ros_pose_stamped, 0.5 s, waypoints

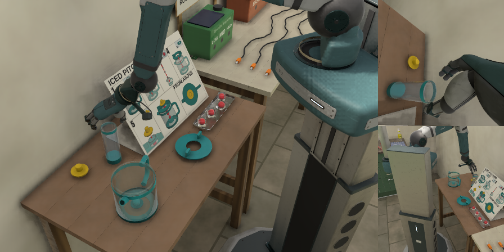R 511 -374 179, -6 -44 -90, 99 -14 0, 72, tips 15 3 124, 21 90 125, 4 90 125. Base. Camera 679 581 974, -32 -68 -65, -90 43 0
pose: {position: {x: 0.5113, y: -0.3736, z: 0.1788}, orientation: {x: 0.735, y: 0.639, z: -0.173, w: 0.149}}
gripper: {position: 0.0719}
thumb: {thumb_x: 0.0151, thumb_y: 0.0034, thumb_z: 0.1242}
index: {index_x: 0.0211, index_y: 0.0902, index_z: 0.1251}
middle: {middle_x: 0.0041, middle_y: 0.0903, middle_z: 0.1252}
base: {forward: 0.0000, left: 0.0000, turn_left: 0.000}

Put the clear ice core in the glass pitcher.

pose: {position: {x: 0.5114, y: -0.3818, z: 0.1616}, orientation: {x: 0.738, y: 0.635, z: -0.174, w: 0.150}}
thumb: {thumb_x: 0.0147, thumb_y: 0.0032, thumb_z: 0.1237}
middle: {middle_x: 0.0041, middle_y: 0.0902, middle_z: 0.1249}
base: {forward: 0.0001, left: 0.0000, turn_left: 0.000}
